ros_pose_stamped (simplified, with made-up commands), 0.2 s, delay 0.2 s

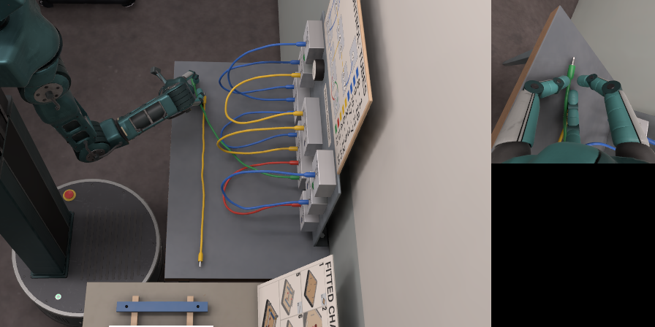R 394 291 841, 41 65 -64, 87 -7 48, 18, tips 0 -16 153, 15 8 153, -16 9 153. Base. Camera 426 -769 2428, 7 45 -89, 100 -3 6
pose: {position: {x: 0.3938, y: 0.2909, z: 0.8413}, orientation: {x: -0.601, y: -0.677, z: -0.418, w: 0.069}}
gripper: {position: 0.0176}
thumb: {thumb_x: 0.0000, thumb_y: -0.0155, thumb_z: 0.1527}
index: {index_x: 0.0145, index_y: 0.0084, index_z: 0.1529}
middle: {middle_x: -0.0164, middle_y: 0.0095, middle_z: 0.1527}
base: {forward: 0.0000, left: 0.0000, turn_left: 0.000}

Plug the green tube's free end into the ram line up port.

pose: {position: {x: 0.3965, y: 0.2895, z: 0.8376}, orientation: {x: -0.601, y: -0.677, z: -0.419, w: 0.069}}
gripper: {position: 0.0000}
thumb: {thumb_x: 0.0000, thumb_y: -0.0061, thumb_z: 0.1520}
index: {index_x: 0.0065, index_y: 0.0036, index_z: 0.1520}
middle: {middle_x: -0.0080, middle_y: 0.0051, middle_z: 0.1522}
base: {forward: -0.0002, left: 0.0000, turn_left: 0.000}
